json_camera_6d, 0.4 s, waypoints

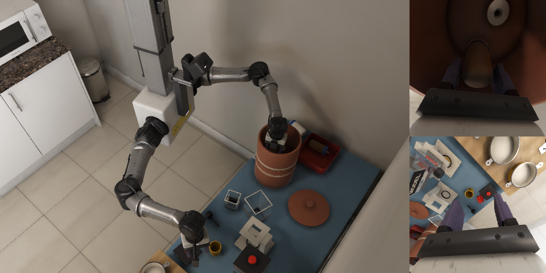R -29 427 1341, 8 72 69, -97 21 -11, 58. L 349 57 1779, 5 62 78, 92 27 -27, 58. Base. Camera 2432, -5 -62 -78
{"right": {"position": [-0.029, 0.427, 1.341], "rotation": [0.222, 0.662, -0.716, -0.972, 0.210, -0.107], "gripper": 0.058}, "left": {"position": [0.349, 0.057, 1.779], "rotation": [0.381, -0.736, 0.559, 0.923, 0.271, -0.273], "gripper": 0.058}, "base": [0.000, 0.000, 0.000]}

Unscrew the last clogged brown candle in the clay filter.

{"right": {"position": [-0.029, 0.427, 1.341], "rotation": [0.222, 0.662, -0.716, -0.972, 0.210, -0.107], "gripper": 0.058}, "left": {"position": [0.349, 0.057, 1.779], "rotation": [0.974, -0.205, 0.101, 0.223, 0.756, -0.615], "gripper": 0.058}, "base": [0.000, 0.000, 0.000]}
